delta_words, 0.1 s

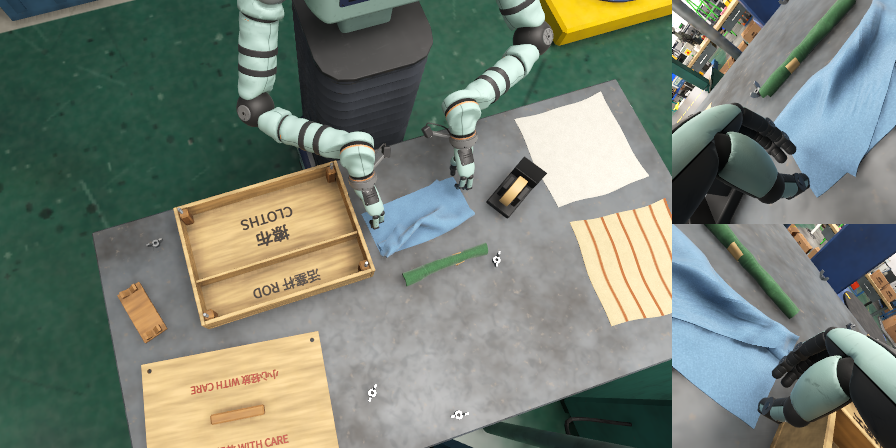R 103 1196 415, 0 100 0, 35 0 -94, 22, tips 13 22 105, 17 57 105, 4 57 105. L 321 1198 513, 0 100 -1, -36 1 93, 22, tips 13 -22 104, 18 -56 105, 4 -57 105. Base. Camera 2091, 1 95 31, 100 -1 0

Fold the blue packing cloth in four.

R down 9 away 1 close 1t500501500i500501500m500500500 L left 1 down 8 near 1 open 1t500499500i500500500m500500500 B500500500
